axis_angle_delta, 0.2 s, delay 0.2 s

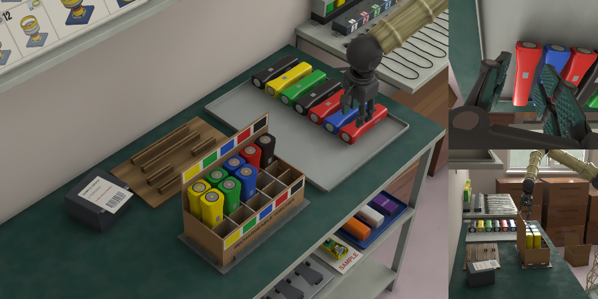R 625 -452 917, -2 -22 -98, 76 -64 13, 44. Base. Camera 600 983 2108, 19 -70 -69, -97 -26 -1

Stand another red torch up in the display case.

position: -1.3 -5.6 -2.9; rotation: -0.24 0.80 0.55 14.7
base: 0.0 0.0 0.0
